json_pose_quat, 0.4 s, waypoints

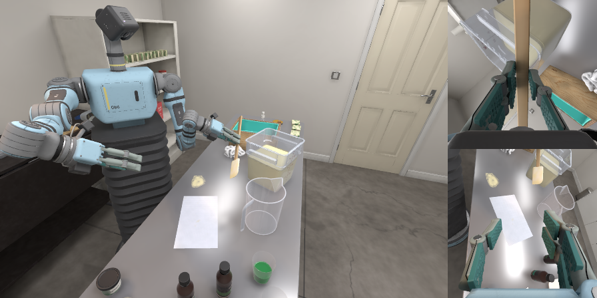R 517 -43 351, -24 76 -60, 70 56 43, 60. L 315 422 242, 19 84 -50, -68 -25 -69, 19. Camera 1100 -39 699, -78 40 -49, 45 89 3
{"right": {"position": [0.517, -0.043, 0.351], "rotation": [0.270, -0.305, -0.842, -0.355], "gripper": 0.060}, "left": {"position": [0.315, 0.422, 0.242], "rotation": [0.487, -0.784, 0.369, 0.105], "gripper": 0.019}}

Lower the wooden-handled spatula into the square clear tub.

{"right": {"position": [0.520, 0.013, 0.414], "rotation": [0.397, -0.378, -0.704, -0.450]}, "left": {"position": [0.382, 0.424, 0.332], "rotation": [0.556, -0.684, 0.362, 0.303], "gripper": 0.000}}
